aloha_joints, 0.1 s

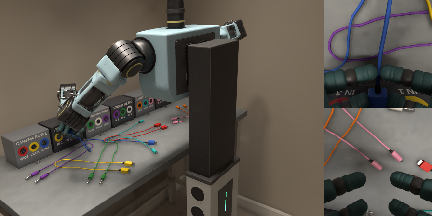R joints 28 95 -51 127 79 -69 -69, 332 -369 140, 0 0 -100, -26 97 0, 24, tips 19 -20 109, 19 20 109, -19 20 109, -19 -20 109. L joints 38 24 -45 79 40 -95 -56, 514 180 55, 2 4 -100, 0 100 4, 2, tips 19 10 107, 19 -8 107, -19 -16 107, -19 16 108. Torso joints 836. Base. Camera -645 898 641, 62 -71 -33, -76 -64 -4
[0.672, 0.418, -0.791, 1.382, 0.691, -1.651, -0.975, 0.02, 0.019, 0.010, 0.107, 0.019, -0.008, 0.107, -0.019, -0.016, 0.107, -0.019, 0.016, 0.108, 0.488, 1.657, -0.888, 2.220, 1.385, -1.207, -1.204, 0.21, 0.019, -0.020, 0.109, 0.019, 0.020, 0.109, -0.019, 0.020, 0.109, -0.019, -0.020, 0.109, 0.836, 0.000, 0.000, 0.000]

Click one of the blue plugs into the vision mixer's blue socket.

[0.674, 0.416, -0.790, 1.374, 0.694, -1.653, -0.979, 0.28, 0.019, 0.025, 0.109, 0.019, -0.025, 0.109, -0.019, -0.022, 0.109, -0.019, 0.022, 0.109, 0.488, 1.659, -0.889, 2.221, 1.385, -1.206, -1.204, 0.22, 0.019, -0.020, 0.109, 0.019, 0.020, 0.109, -0.019, 0.020, 0.109, -0.019, -0.020, 0.109, 0.836, 0.000, 0.000, 0.000]
